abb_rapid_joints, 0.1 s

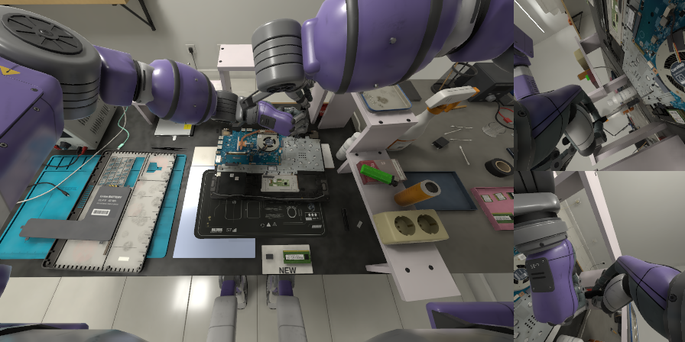R joints 127 27 -106 115 48 -104 75, 519 -125 195, 5 -57 -82, 100 3 3, 4, tips 16 38 123, 23 60 126, 6 54 124, -10 43 56. L joints 116 17 -129 78 -136 -46 133, 524 -134 140, 53 -84 -14, 84 53 -2, 0, tips 18 -38 105, 19 -55 108, 7 -45 62, -10 -43 56. Torso joints 381. Base. Head 0 63. Camera 164 0 500, 46 0 -89, 0 -100 0
T_ROB_R: MoveAbsJ [127.3,26.6,-106.3,115.2,48.1,-103.6,74.6], vmax, fine, tool0;
T_ROB_R: g_MoveTo 3.7;
T_ROB_R: Set_thumb [15.9,38.3,123.3];
T_ROB_R: Set_index [23.3,60.1,126.2];
T_ROB_R: Set_middle [5.9,53.9,124.4];
T_ROB_R: Set_ring [-10.0,43.4,55.7];
T_ROB_L: MoveAbsJ [116.2,17.1,-129.1,78.4,-136.2,-46.0,132.9], vmax, fine, tool0;
T_ROB_L: g_MoveTo 0.0;
T_ROB_L: Set_thumb [18.1,-37.9,105.0];
T_ROB_L: Set_index [18.7,-54.9,107.6];
T_ROB_L: Set_middle [6.8,-45.4,62.4];
T_ROB_L: Set_ring [-10.3,-43.1,56.1];
Set_torso [380.9];
Set_base [0.0,0.0,0.0];
Set_head [-0.1,62.9];

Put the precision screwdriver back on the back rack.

T_ROB_R: MoveAbsJ [127.1,26.6,-106.5,115.0,47.9,-103.4,74.5], vmax, fine, tool0;
T_ROB_R: g_MoveTo 0.0;
T_ROB_R: Set_thumb [19.9,57.3,116.3];
T_ROB_R: Set_index [20.2,41.2,119.2];
T_ROB_R: Set_middle [5.9,50.5,122.6];
T_ROB_R: Set_ring [-10.3,42.6,55.5];
T_ROB_L: MoveAbsJ [116.1,17.1,-129.1,78.3,-136.2,-45.9,132.8], vmax, fine, tool0;
T_ROB_L: Set_thumb [19.1,-44.9,101.5];
T_ROB_L: Set_index [20.7,-46.4,102.2];
T_ROB_L: Set_middle [6.9,-45.4,62.3];
T_ROB_L: Set_ring [-10.2,-42.3,56.8];
Set_head [-0.1,62.8];
